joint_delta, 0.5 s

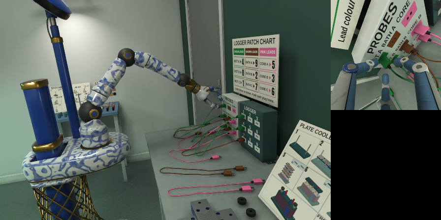R joints -26 39 -25 90 51 6 144, 759 78 195, 77 0 -64, -64 0 -77, 40, tips 0 -27 146, 25 14 146, -25 13 147. Torso joints 527. Base. Camera 256 -1191 547, 14 95 -26, 98 -18 -10

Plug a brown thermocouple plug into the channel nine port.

R696422667606493422411499t500499500i500500500m501500500 B500500500
